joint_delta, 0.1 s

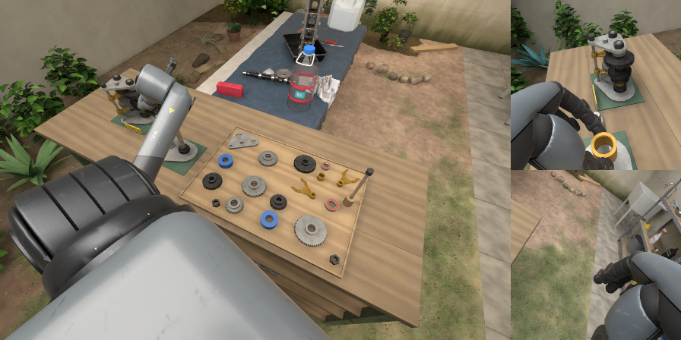R joints 5 135 -29 134 69 -17 62, 487 -380 331, 0 0 -100, 100 0 0, 96, tips 17 -13 122, 29 106 123, 6 107 125, -18 107 121. L joints -14 30 33 110 1 -89 98, 341 682 238, 43 13 -89, 44 -90 8, 11, tips 17 -28 123, 25 -66 125, 6 -45 63, -14 -43 56. Torso joints 816. Base. Head 43 54. Camera 104 50 721, 43 40 -81, 68 -73 0

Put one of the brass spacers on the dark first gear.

R500500499500500500500500t500500500 L497493495500493507504489t504481494i499519494m500500500r500500500 B500500500
